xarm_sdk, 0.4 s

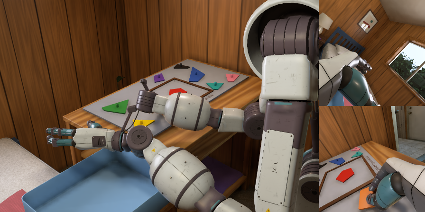R 628 -189 40, 53 -53 -67, -74 -68 -5, 0, tips 21 43 153, 24 72 155, 9 54 89. L 632 385 238, 95 -26 -18, -29 -94 -16, 119, tips 21 13 152, 30 -130 154, 6 -130 154. Base. Camera -173 1083 865, 48 -73 -48, -85 -53 -4
right.set_servo_cartesian([628.2, -189.1, 39.7, -176.0, -48.0, -50.4])
right.set_gripper_position(0)
right.move_thumb(20.9, 43.5, 153.0)
right.move_index(24.2, 71.9, 154.7)
right.move_middle(8.6, 53.6, 88.7)
left.set_servo_cartesian([632.1, 385.2, 238.1, -138.3, -76.1, -57.9])
left.set_gripper_position(850)
left.move_thumb(21.3, 13.5, 151.9)
left.move_index(29.9, -129.6, 153.6)
left.move_middle(5.8, -130.1, 154.5)
base.move(0.0, 0.0, 0.0)

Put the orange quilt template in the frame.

right.set_servo_cartesian([627.2, -196.1, 74.1, -176.0, -47.8, -44.3])
right.move_thumb(22.5, 56.5, 149.3)
right.move_index(26.5, 58.1, 150.0)
right.move_middle(8.6, 54.0, 83.0)
left.set_servo_cartesian([632.0, 385.2, 238.5, -138.2, -76.1, -58.1])
base.move(-0.1, 0.0, 0.0)
